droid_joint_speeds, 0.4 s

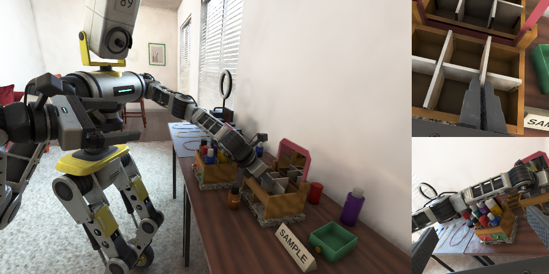R joints -4 36 51 129 -57 86 -10, 309 -278 358, 47 88 -10, 79 -47 -39, 110. L joints 77 -23 -90 18 -144 70 84, 661 -16 125, 62 35 -70, 50 -86 0, 3. Torso joints 408. Base. Camera 596 -639 473, -24 91 -33, 96 27 5

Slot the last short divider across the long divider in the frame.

[0.01, -0.01, 0.00, 0.00, -0.01, 0.01, 0.00, 0.00, -0.01, -0.03, 0.01, -0.05, -0.01, -0.03, -0.01, 1.00, -0.012, 0.000, 0.000, 0.000]
